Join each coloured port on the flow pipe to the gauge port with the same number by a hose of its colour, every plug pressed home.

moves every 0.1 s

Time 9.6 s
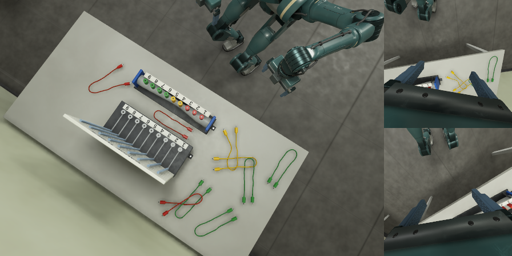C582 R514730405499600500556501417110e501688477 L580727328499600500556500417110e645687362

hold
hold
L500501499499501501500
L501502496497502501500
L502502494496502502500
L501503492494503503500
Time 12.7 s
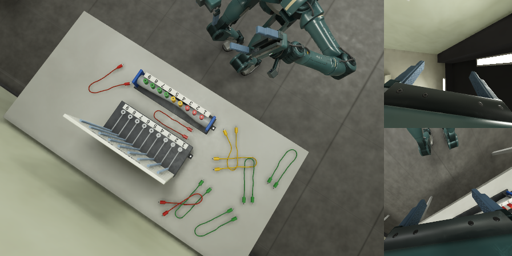C582 R514730405499600501556501417110e501688477 L538671346412452503548412499110e653734347

L471523547467513492500e477500490
Re501499500 L470532545465511490500e477496490
L471537542465510489500e476492492
L473541537464509488500e476490492
L476546531464508486500e478486494
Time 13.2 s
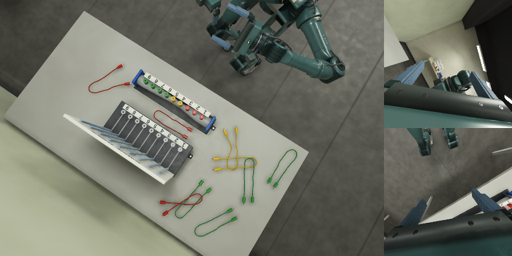C582 R514730405499600501556501417110e502688477 L522690369410488543535420550110e640731342

L480547521466506486500e481484496
L483547513467505486500e482484497
L486546505468503485500e482483498
L490541497470502486500e485484499
L494536490472500487500e487483501
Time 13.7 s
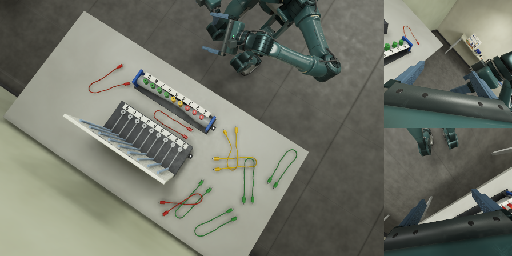C582 R514730405499600500556501417110e502688477 L514715373417538541522456587110e630723340

L496531486474499487500e489482502
L498525483477499488500e490484502
L500520482480498490500e492487502
L501516482483497491500e494487503
L502511484485498492500e495488503
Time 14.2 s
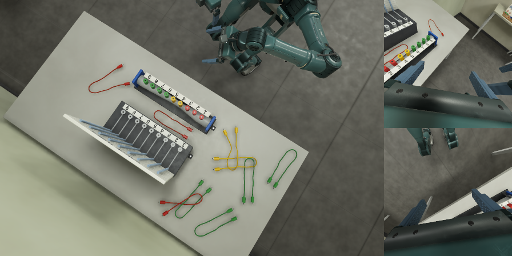C582 R514731405499600501556501417110e502688477 L514726363426565517513489599110e625714341

L502508486488498494500e496492502
L502505489492498496500e498493502
L501503493495499497500e499496501
L501501497
L500501499
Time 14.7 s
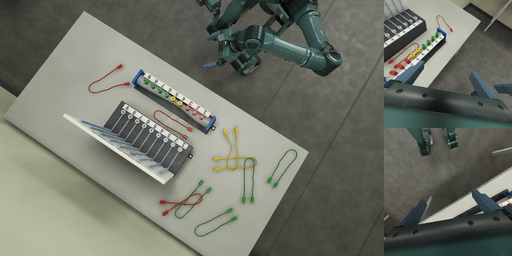C582 R514730405499600500556501417110e502688477 L514729359430571508511500599110e624711342

hold
hold
hold
R500499502501502498500 L501497504
R499498503502505496460 L503493509500502501460
R499496506503510493460 L505487516500504502460
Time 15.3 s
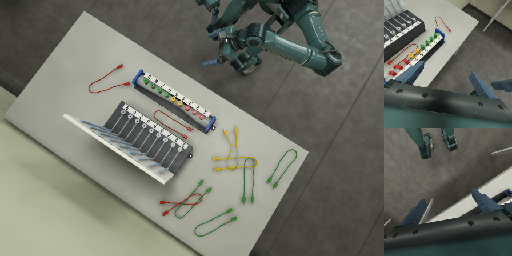C582 R514730406504600502551500414105e501688477 L515726362429570509513500599106e624711342

R499494509505514489460 L507482522500505503460
R498492512506519485460 L510475530500507503460
R498491513506523483460 L512470536501508504460
R497488515505525481460 L513468540501509504460
R497487515503527481461 L513469540501509504460
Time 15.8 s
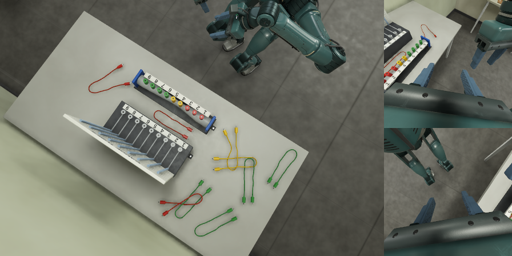C582 R513725413535594503513499401060e496692482 L521712380427565520527500596061e625708344

R495487514501528482500 L511473534501508504500e501489505
R495487513500528482500 L509478527501507503500
R494486512498529483500e485504543 L506485518501505502500
R493486512496530485500e489502548 L503492510501503501500
R492485512495530487500e493503551 L502496505
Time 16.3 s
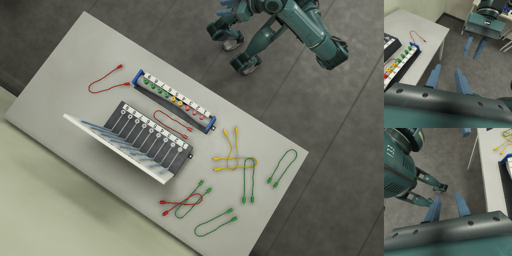C582 R510717420556578473458499409034e487694503 L525703391426562528536500593034e625704345

R490485512495530489500e497503550
R489486512495530491500
R488486513494531493500
R487485514494532495500
R486485515495532496500
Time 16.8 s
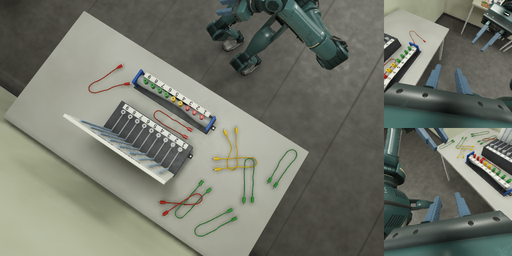C582 R504709427539566435414499448034e489696531 L525703391426562528536500593034e625704345

R485487514496532498500e520494540 L500500500
R485487514497531499500e523491534
R487488514498527499500e519494525
R489491512499521499500e510500516
R492495508500515499500e504502509
